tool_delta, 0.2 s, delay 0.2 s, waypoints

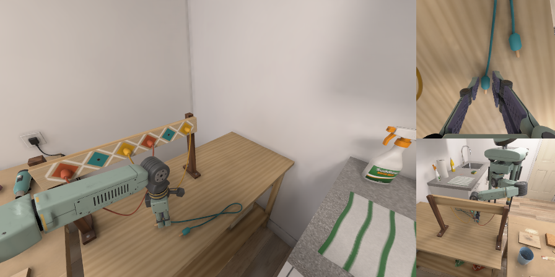R -171 570 350, -3 100 -1, 27 0 -96, 27. Base. Camera 1360, 0 51 86, 100 0 0

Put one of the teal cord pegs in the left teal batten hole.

R500500514501500499500 B500500500
